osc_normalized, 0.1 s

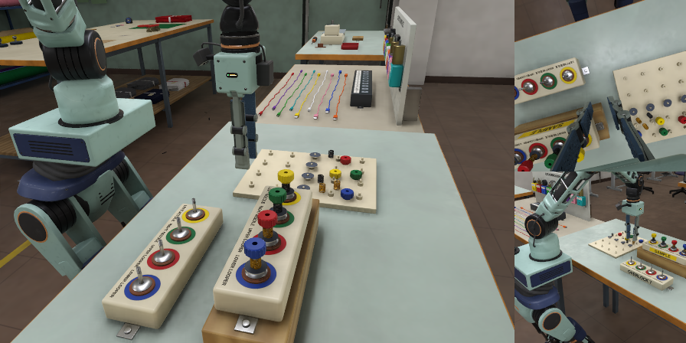R 464 -128 998, 0 1 -100, 1 100 1, 36. Base. Camera 661 -720 1277, -26 85 -46, 96 27 -3

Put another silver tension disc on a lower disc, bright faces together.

[0.107, 0.101, -0.027, 0.000, 0.000, 0.000, 0.48, 0.000, 0.000, 0.000]
